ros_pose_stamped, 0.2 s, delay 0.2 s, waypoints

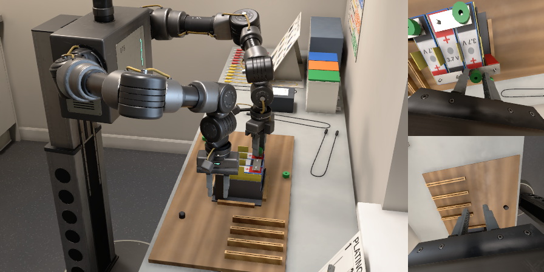R 497 -294 187, 0 0 -100, -99 -16 0, 31. L 548 46 141, 0 1 -100, 32 95 0, 31. Base. Camera 798 -1446 1009, -25 84 -48, 96 28 -1
right_pose: {position: {x: 0.4971, y: -0.2942, z: 0.1874}, orientation: {x: 0.761, y: -0.648, z: 0.002, w: 0.001}}
right_gripper: {position: 0.0313}
left_pose: {position: {x: 0.5480, y: 0.0459, z: 0.1414}, orientation: {x: -0.164, y: -0.986, z: -0.003, w: 0.003}}
left_gripper: {position: 0.0312}
base: {forward: 0.0000, left: 0.0000, turn_left: 0.000}

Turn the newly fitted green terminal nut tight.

right_pose: {position: {x: 0.4972, y: -0.2936, z: 0.1879}, orientation: {x: 0.762, y: -0.647, z: 0.000, w: 0.000}}
left_pose: {position: {x: 0.5488, y: 0.0462, z: 0.1418}, orientation: {x: -0.454, y: -0.891, z: -0.004, w: 0.000}}
left_gripper: {position: 0.0122}
